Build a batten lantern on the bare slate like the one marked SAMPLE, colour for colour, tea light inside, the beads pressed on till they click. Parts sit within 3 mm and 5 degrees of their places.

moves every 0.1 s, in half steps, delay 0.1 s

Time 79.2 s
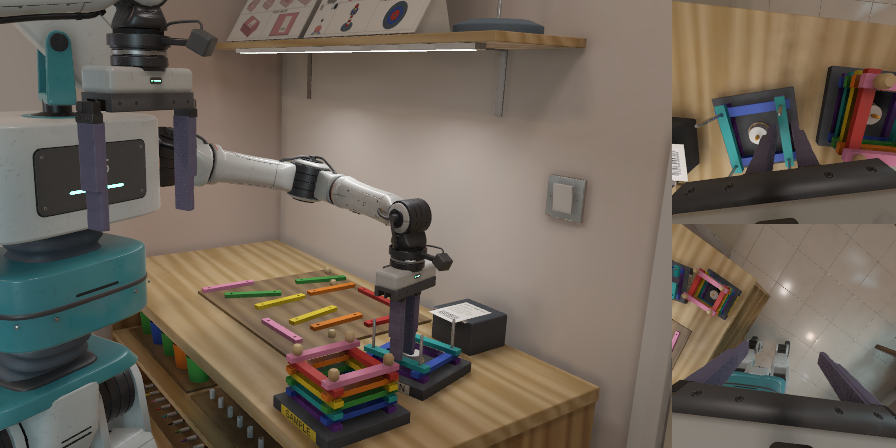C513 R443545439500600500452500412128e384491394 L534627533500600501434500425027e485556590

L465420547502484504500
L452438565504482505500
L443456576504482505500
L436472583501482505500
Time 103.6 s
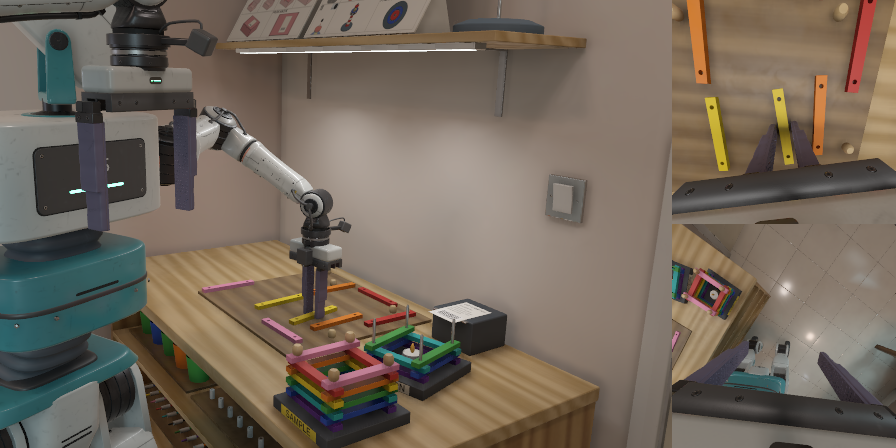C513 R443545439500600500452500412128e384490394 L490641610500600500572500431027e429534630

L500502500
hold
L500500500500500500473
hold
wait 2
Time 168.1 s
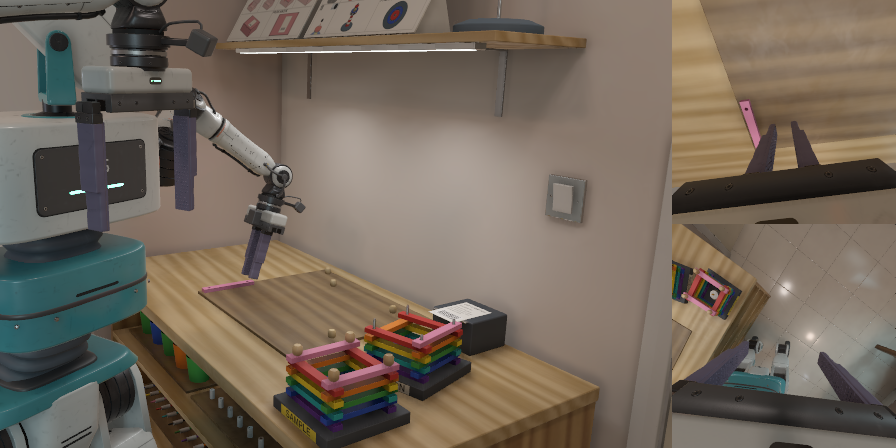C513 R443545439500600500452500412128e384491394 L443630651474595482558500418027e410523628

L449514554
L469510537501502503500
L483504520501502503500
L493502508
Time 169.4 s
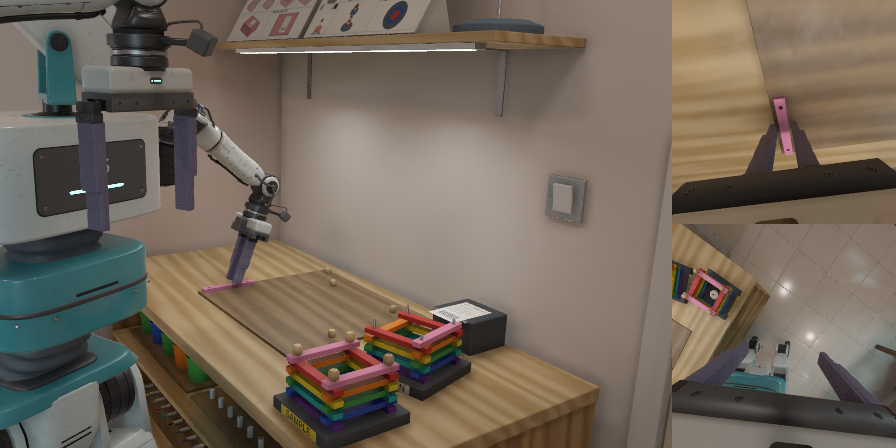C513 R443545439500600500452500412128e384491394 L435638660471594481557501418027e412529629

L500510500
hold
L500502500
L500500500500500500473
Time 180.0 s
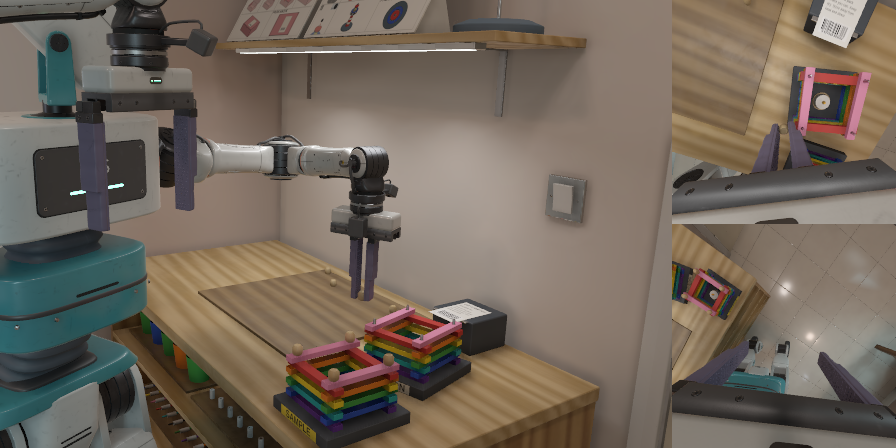C513 R443545439500600500452500412128e384491394 L516609550499600501589501454017e469549611

L520508458
L511506478
L506504490
hold
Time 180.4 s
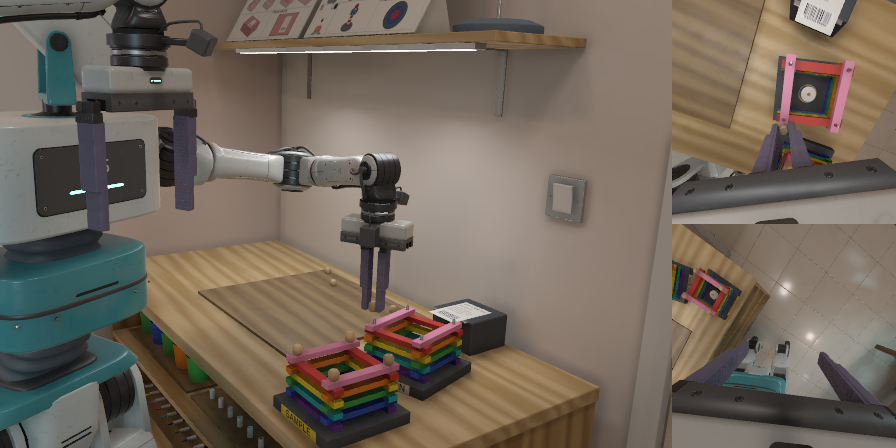C513 R443545439500600500452500412128e384491394 L520610542500600500589501455017e477554603

hold
hold
L501506505
L504516512
L504520509
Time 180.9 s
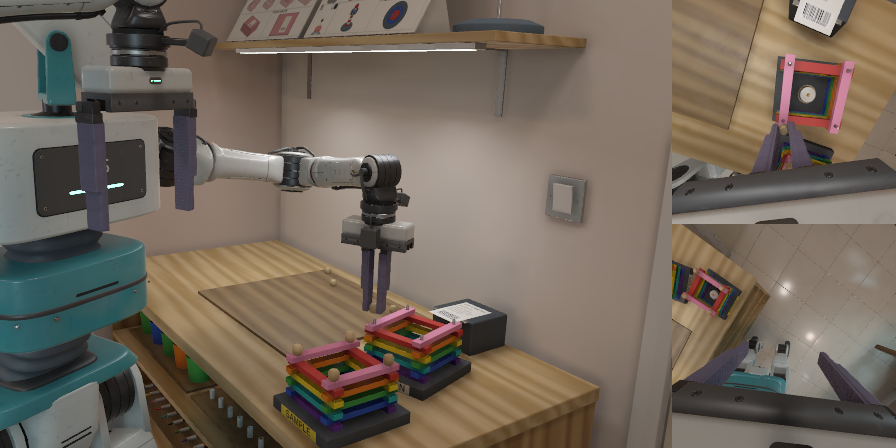C513 R443545439500600500452500412128e384491394 L520611543500600500589500455017e477554603

L501522503501500498500
L499520502
L500518500
L500510500
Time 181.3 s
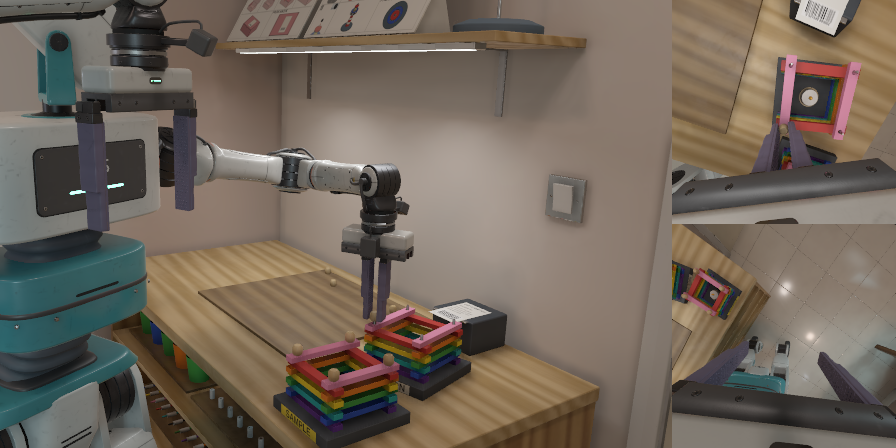C513 R443545439500600500452500412128e384491394 L521616544500600501589500455017e476555604

hold
hold
hold
L500502500499500502510
L500502500499500502508
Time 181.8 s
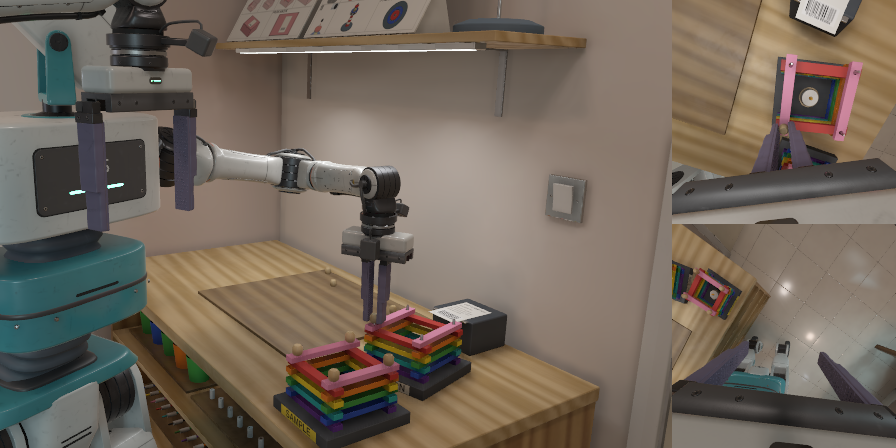C513 R443545439500600500452500412128e384491394 L521616544500600500589500455017e476555604

hold
hold
L500498500
L500488500
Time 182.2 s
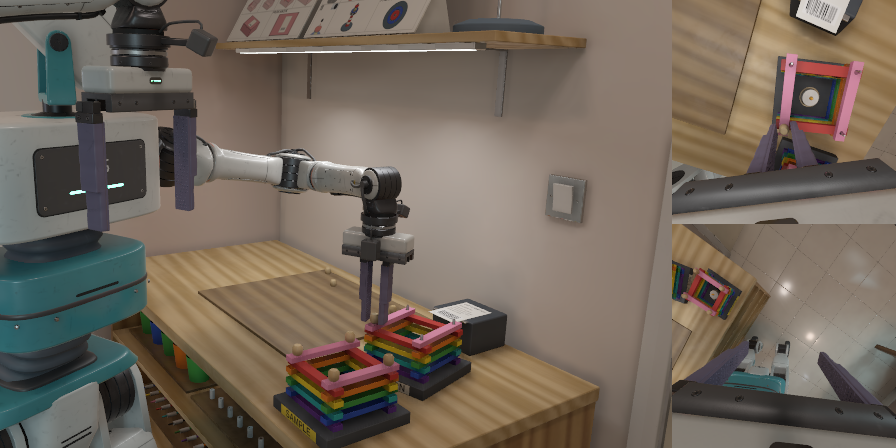C513 R443545439500600500452500412128e384491394 L521617544500600500589500455025e476555604

L500480500
L500478500
L500482500
L502488501
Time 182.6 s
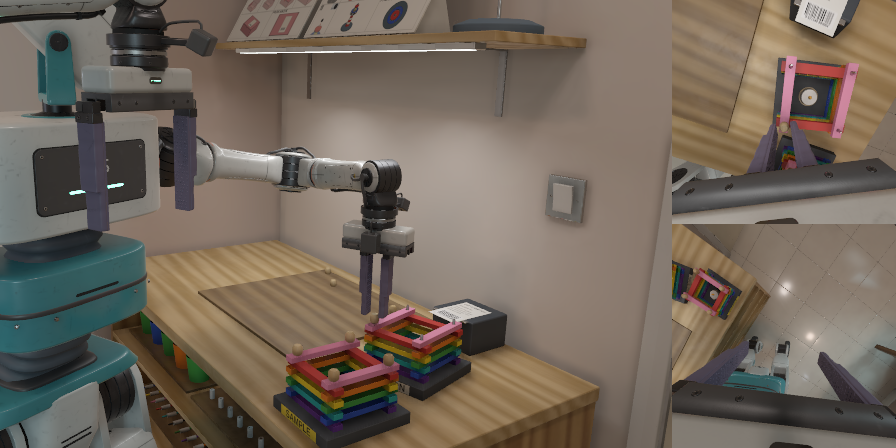C513 R443545439500600500452500412128e384491394 L521613544500600500589500455025e476554604

hold
hold
L500500500500500500475
hold
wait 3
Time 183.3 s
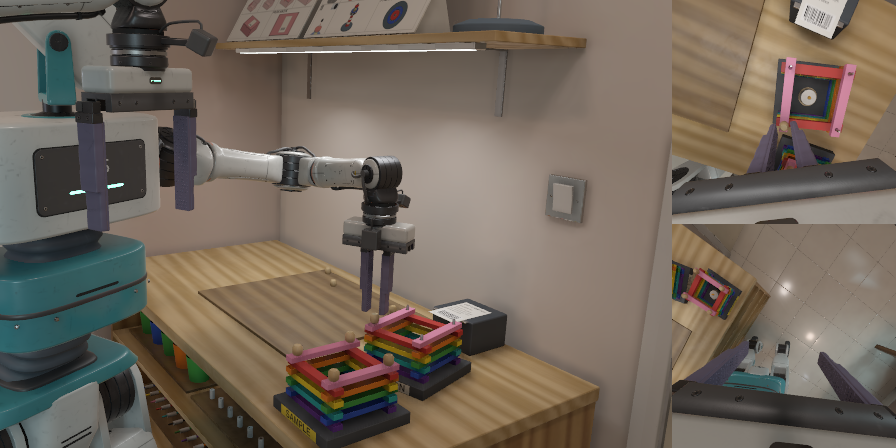C513 R443545439500600500452500412128e384491394 L521612544500600500589500455025e476554603

hold
hold
L500506500
L500512500
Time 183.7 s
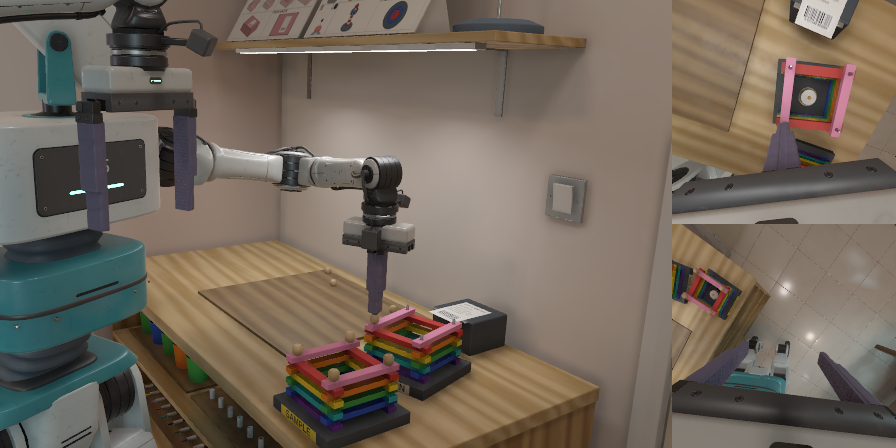C513 R443545439500600500452500412128e384491394 L521612544500600500589500455000e476554603

L500518500
L500520500
L500524500502500501500
L500528500
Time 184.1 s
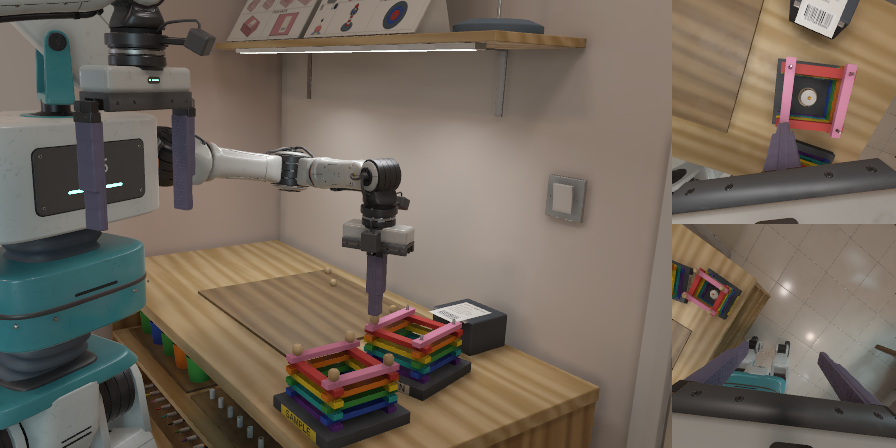C513 R442544439500600500452500412128e384491394 L521613544501600500589499455000e476554604

L500530500
L500528500
L500518500
L500506500
L498498499
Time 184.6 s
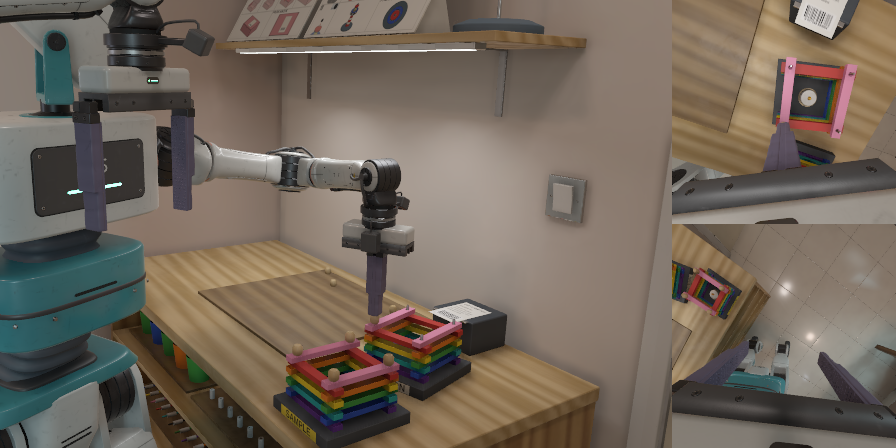C513 R442545439500600500452500412128e384491394 L521613544501600501589500455000e476554603

L498494499500500500525
L500494500
hold
hold
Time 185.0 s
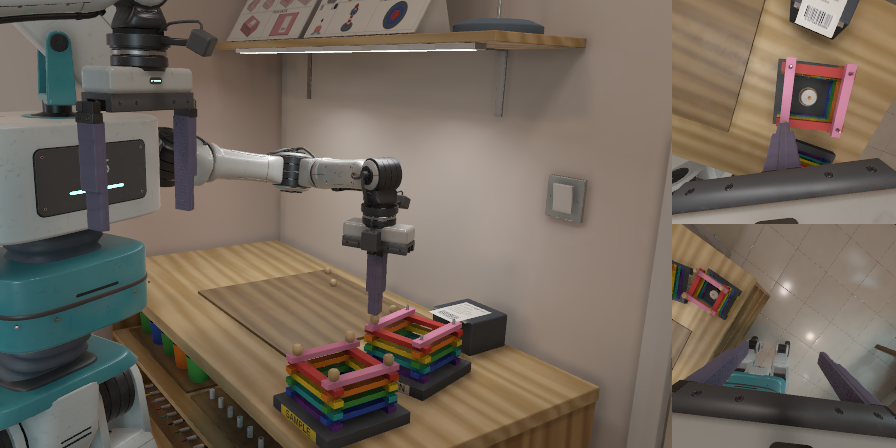C513 R442545439500600500452500412128e384491394 L521612544500600501589501455000e477554603

hold
hold
hold
L500508500
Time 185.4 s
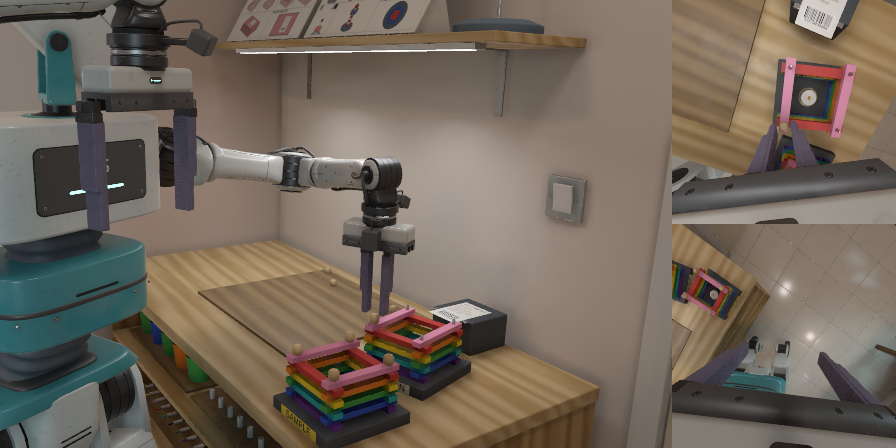C513 R443545439500600500452500412128e384491394 L521612544500600501589500455025e477554603

L500518500
L500520500
L500516500
L500510500
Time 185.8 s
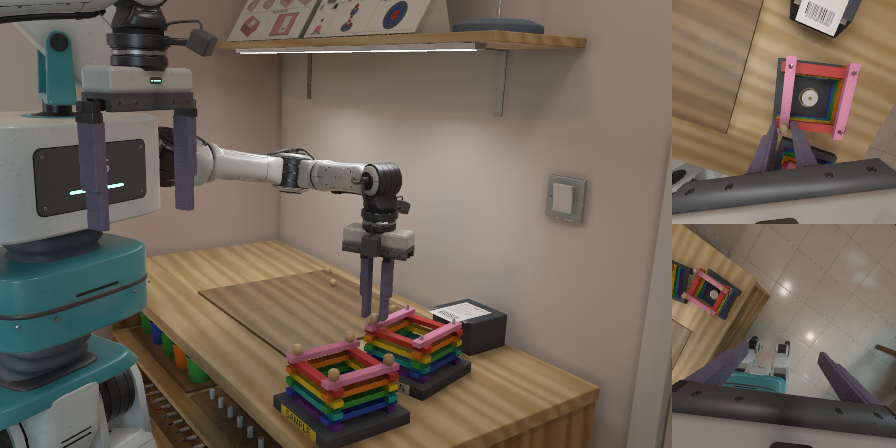C513 R443545439500600500452500412128e384491394 L521615544500600501589501455025e476555603

L500506500
hold
hold
L500500500500500500475
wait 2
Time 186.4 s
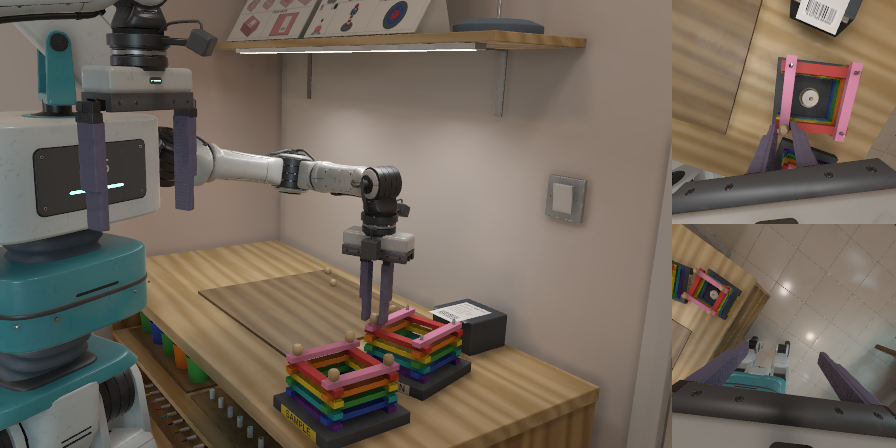C513 R443545439500600500452500412128e384491394 L521616544500600501589500455025e476555603

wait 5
L500498500
hold
hold
L500498500500500500510
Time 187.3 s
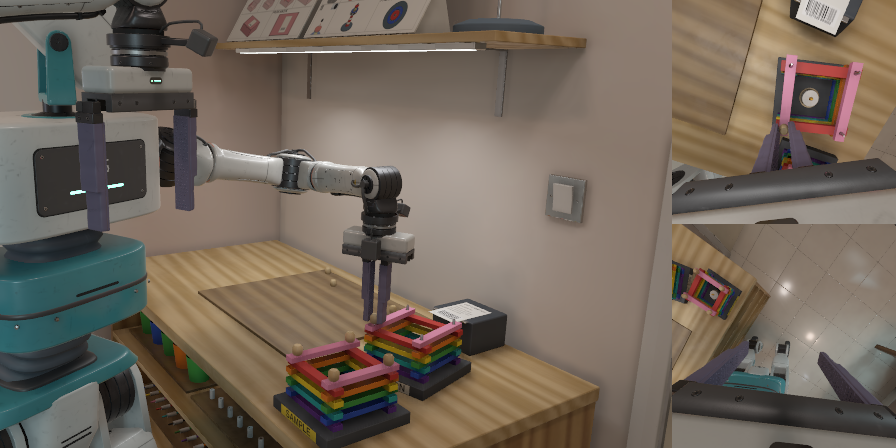C513 R443545439500600500452500412128e384491394 L521616544500600501589501455017e476555603

hold
hold
hold
hold
hold
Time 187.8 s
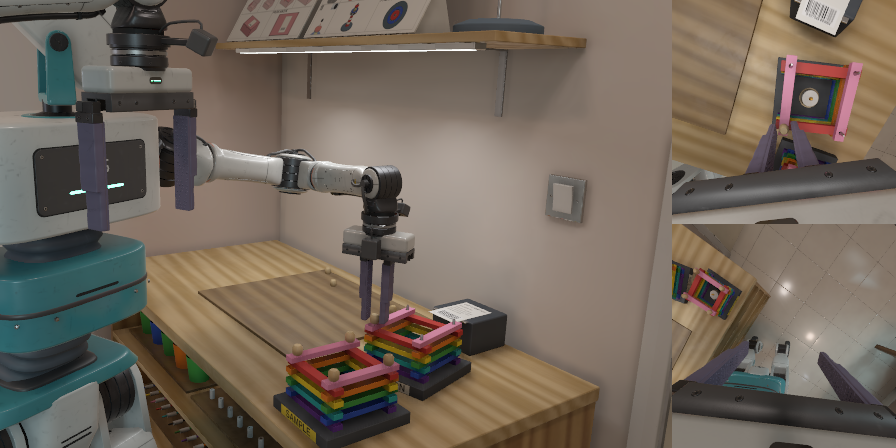C513 R443545439500600500452500412128e384491394 L521616544500600501589501455027e476555603

L500490500
L500474500
L502464513500498500500
L506466534500492500500
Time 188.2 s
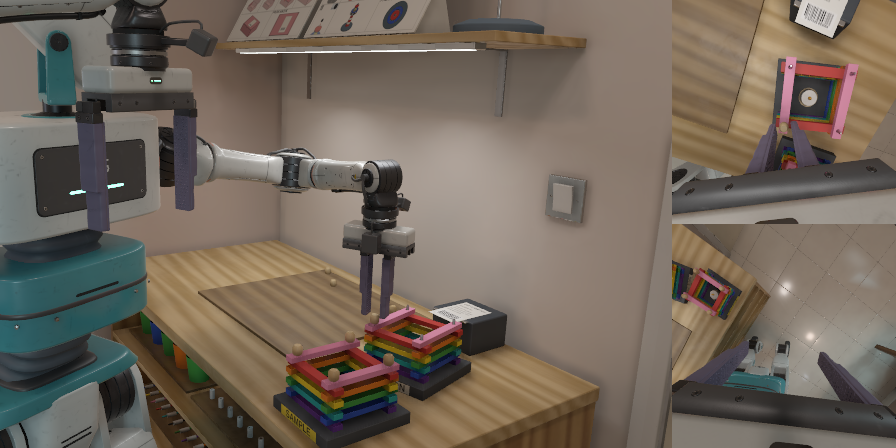C513 R443545439500600500452500412128e384491394 L521612544500600501589501455027e476554603

L512474561500486500500
L520488591500480500500
L523502607500474500500
L523514609500472500500
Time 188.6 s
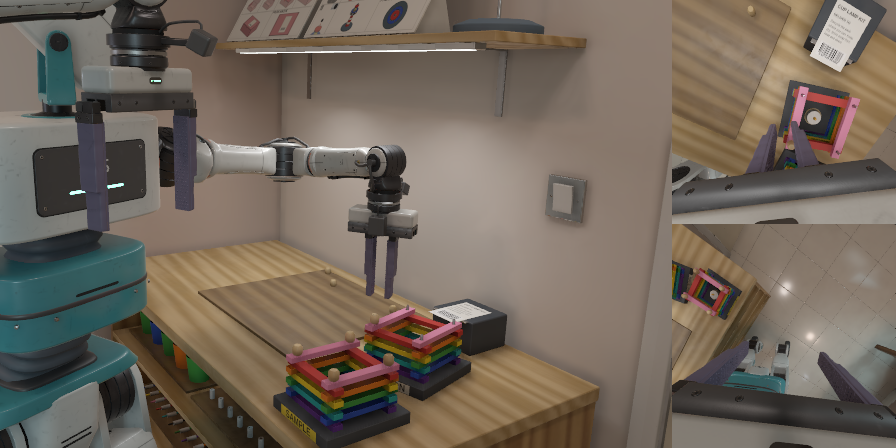C513 R443545439500600500452500412128e384491394 L524608560500600501594500467027e471549609

L524526608500474500500
L524534605500474500500
L522540604500474500500
L523544602501474498500
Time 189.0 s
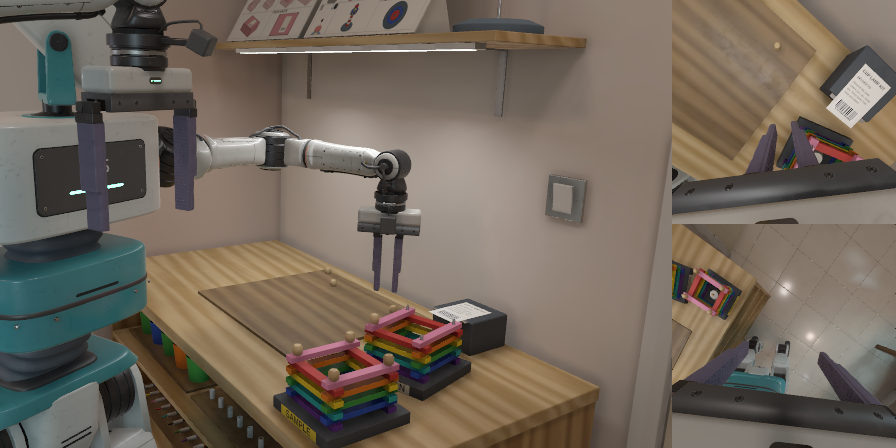C513 R443545439500600500452500412128e384491394 L529614583499600500599501486027e463544616

L523546602501472498500
L521546601501472498500
L522548599503474499500
L521548594502476501500
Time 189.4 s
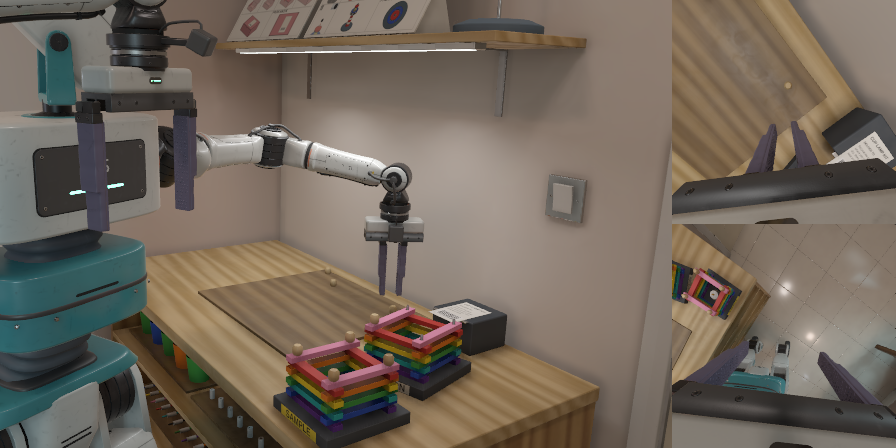C513 R442545439500600500452500412128e384491394 L535625608500600500600500509027e462544617

L517540577500480500500
L513530557501484498500
L508518533
L505508515503496499500
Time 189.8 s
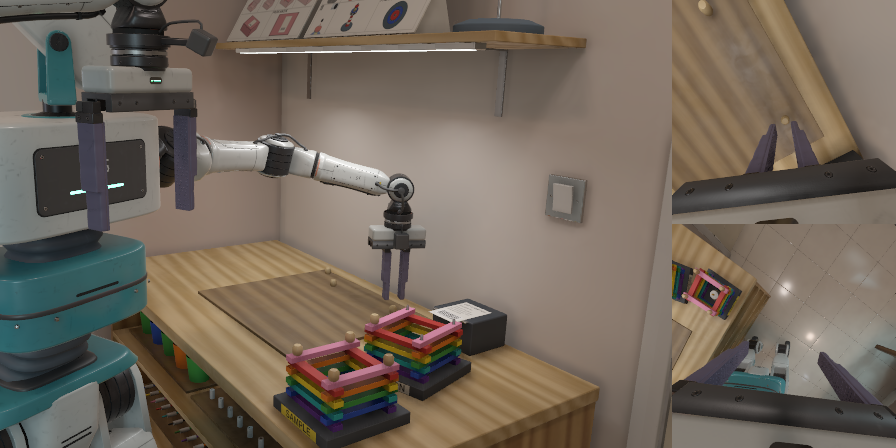C513 R443545439500600500452500412128e384491394 L537632621499600500598501521027e465547615

L502502504
hold
L500500500
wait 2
L500516500498500499500
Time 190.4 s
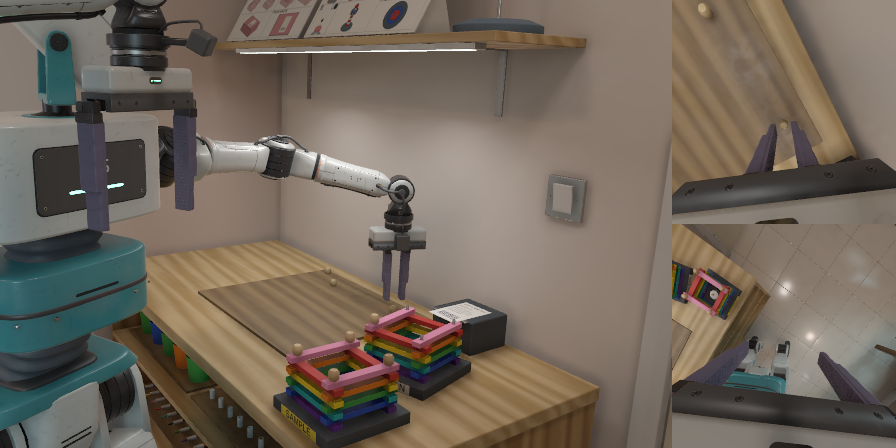C513 R443545439500600500452500412128e384491394 L538633622500600501598500522027e465548615

L499532497
L499534497
L500528500
L500518500
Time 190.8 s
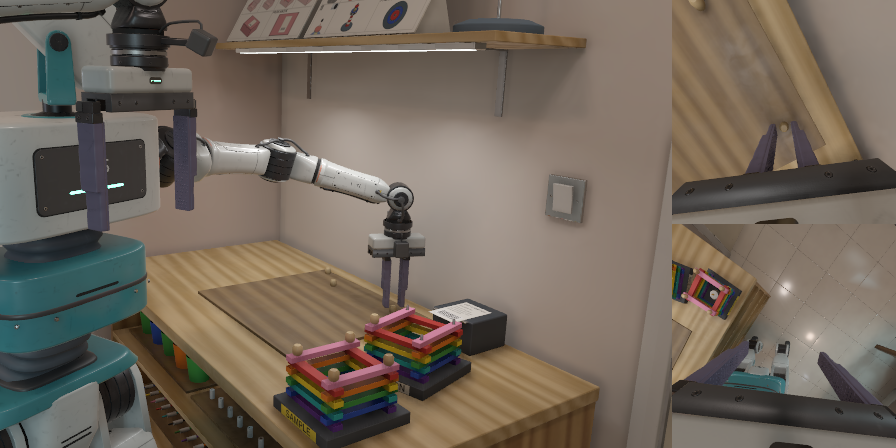C513 R443545439500600500452500412128e384491394 L538638621500600500598500522027e466550614

L500512500
hold
hold
L500500500500500500473
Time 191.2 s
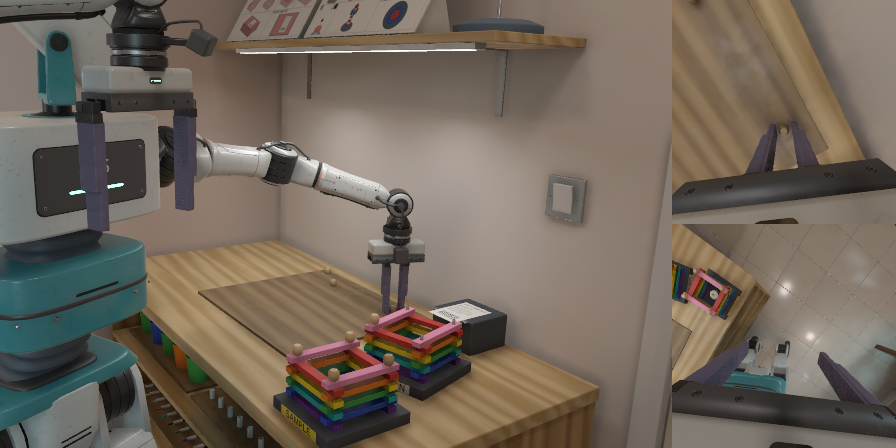C513 R443545439500600500452500412128e384491394 L538641622500600500598500522027e466551613

hold
hold
hold
hold
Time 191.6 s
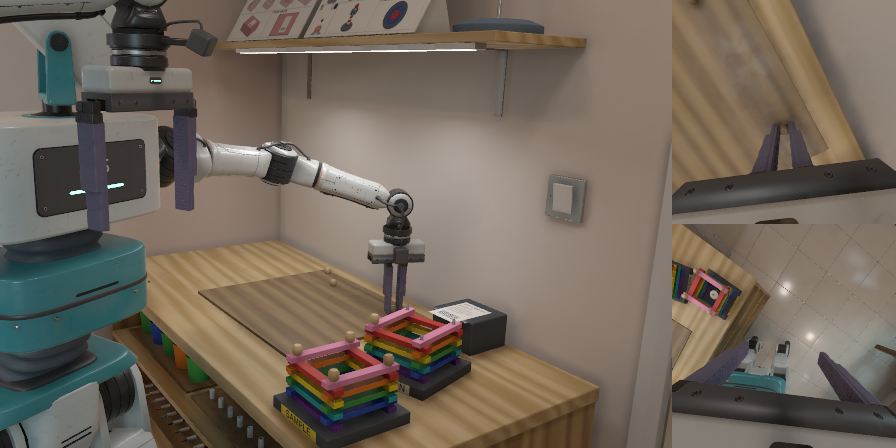C513 R443545439500600500452500412128e384491394 L538641622500600500598500522017e466551613

hold
L500484500
L500466496
L501442475500502500500
L501426452500506500500
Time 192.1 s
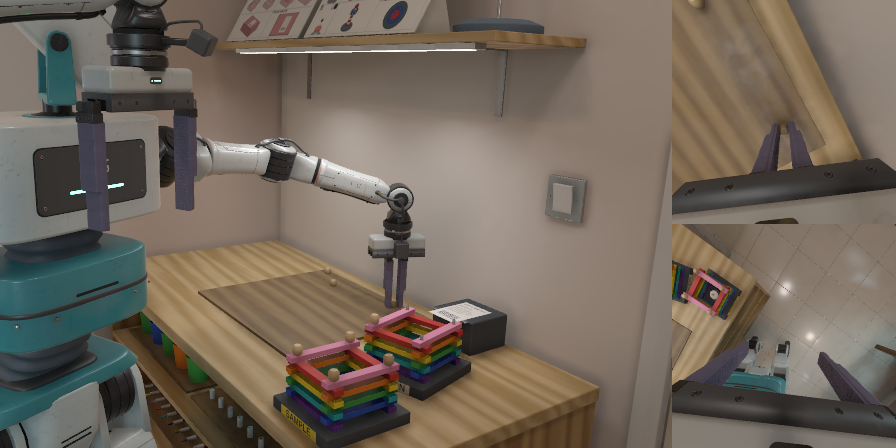C513 R443545439500600500452500412128e384491394 L538636621500600500598500522017e466550614

L502424434500510500500
L502430422499512502500
L503438413499514502500
L504444407499514502500
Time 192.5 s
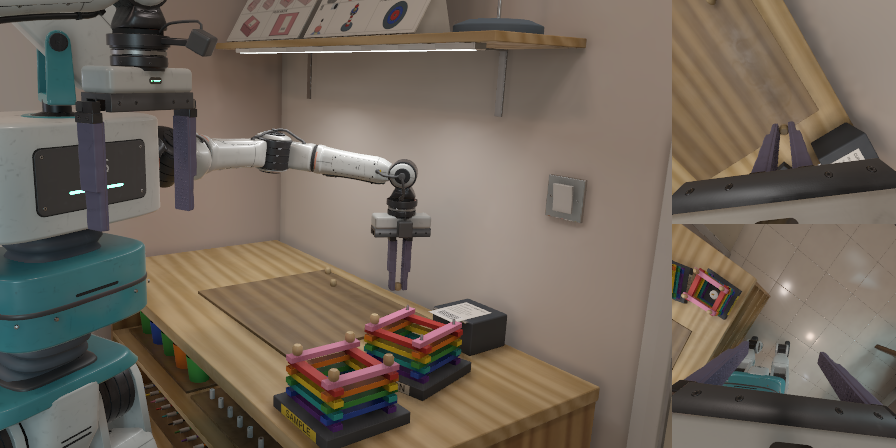C513 R443545439500600500452500412128e384491394 L538620605500600500599500514017e464545616

L504452404499512502500
L504462400499512502500
L503472397498512499500e530514474
L503478394500512500500e534512467
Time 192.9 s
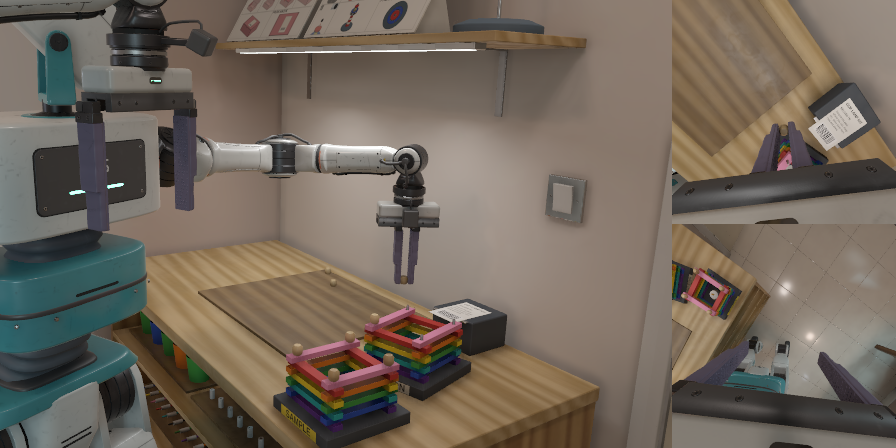C513 R443545439500600500452500412128e384491394 L539610584500600500600500505017e469548612

L504484393500512500500
L505492394500514500500
L504498393497514501500
L504502393497512501500
